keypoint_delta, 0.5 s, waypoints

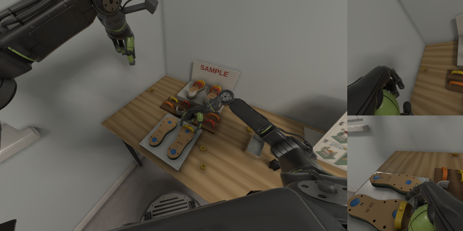R 76 482 341, -34 76 -56, -83 3 55, 47, tips 15 5 124, 15 89 125, 7 43 71, -10 41 62, -21 39 56. L -154 201 450, 0 100 0, 19 0 -98, 16, tips 17 -25 106, 17 -69 107, 6 -44 74, -10 -40 66, -21 -39 59. Base. Head -11 49. Camera 533, 0 75 66, 100 0 0

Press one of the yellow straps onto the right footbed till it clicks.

R500471500497501503505500498t500501500i500500500m500500503r500500503l501500503 L500500500501500495499500504t499500500i500500500m500500500r500500500l500500500 B500500500
